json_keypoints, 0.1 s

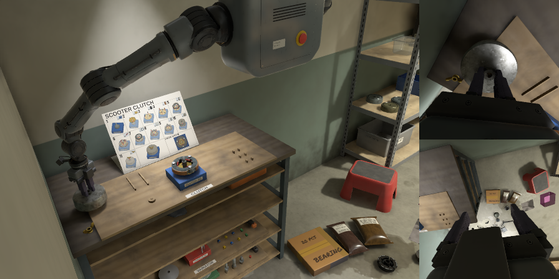R 453 -485 380, 0 0 -100, 0 -100 0, 94. L 332 650 91, -1 1 -100, 50 -87 -1, 26. Base. Camera -834 756 899, 74 -44 -50, -54 -84 -7
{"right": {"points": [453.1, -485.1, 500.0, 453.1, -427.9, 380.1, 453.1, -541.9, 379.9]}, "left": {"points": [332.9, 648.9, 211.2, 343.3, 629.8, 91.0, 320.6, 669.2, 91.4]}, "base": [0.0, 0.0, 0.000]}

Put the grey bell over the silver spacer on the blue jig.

{"right": {"points": [452.9, -485.4, 500.3, 453.0, -428.4, 380.3, 452.9, -542.4, 380.3]}, "left": {"points": [323.1, 598.7, 230.1, 327.7, 589.7, 110.1, 317.8, 607.1, 110.1]}, "base": [0.0, -0.1, 0.000]}
